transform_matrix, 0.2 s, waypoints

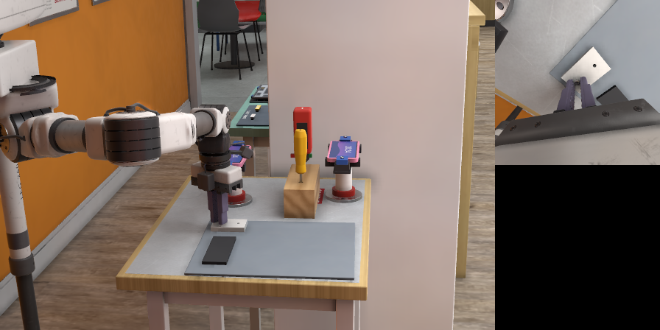R 604 121 31, 1 0 -100, 84 -54 1, 13. Base. Camera 859 -1475 665, -11 95 -30, 99 11 -3
matrix: 0.538 0.843 0.012 0.604 0.843 -0.538 -0.002 0.121 0.004 0.011 -1.000 0.031; gripper: 0.013
base: 0.000 0.000 0.000

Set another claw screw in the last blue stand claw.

matrix: 0.538 0.843 0.012 0.604 0.843 -0.538 -0.003 0.121 0.004 0.012 -1.000 0.031; gripper: 0.000
